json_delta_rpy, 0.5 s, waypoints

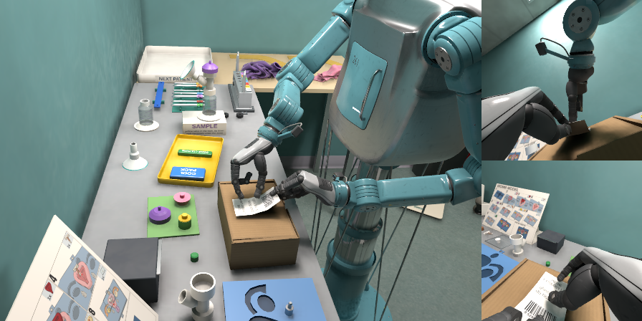R 450 195 121, 0 50 -87, 100 -1 0, 13, tips 15 27 125, 15 66 126, 6 43 74. L 386 205 121, 83 -23 -50, -54 -19 -82, 0, tips 15 -39 123, 17 -49 125, 6 -45 63. Base. Camera 641 954 684, -18 -84 -52, -98 18 6

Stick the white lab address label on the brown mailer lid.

{"right": {"position": {"x": -0.1, "y": 8.0, "z": -27.4}, "rotation": {"roll": 0.1, "pitch": 0.0, "yaw": 0.0}, "thumb": {"thumb_x": 0.2, "thumb_y": -0.3, "thumb_z": 0.3}, "index": {"index_x": -0.2, "index_y": 0.3, "index_z": 0.0}, "middle": {"middle_x": -0.1, "middle_y": 0.0, "middle_z": 0.4}}, "left": {"position": {"x": -1.2, "y": -0.4, "z": -12.4}, "rotation": {"roll": 4.9, "pitch": 0.8, "yaw": -1.7}, "thumb": {"thumb_x": 7.8, "thumb_y": -13.0, "thumb_z": -5.0}, "index": {"index_x": 1.9, "index_y": 11.8, "index_z": -4.9}, "middle": {"middle_x": 0.0, "middle_y": 0.0, "middle_z": -0.1}}, "base": {"forward": 0.0, "left": 0.1, "turn_left": 0.0}}
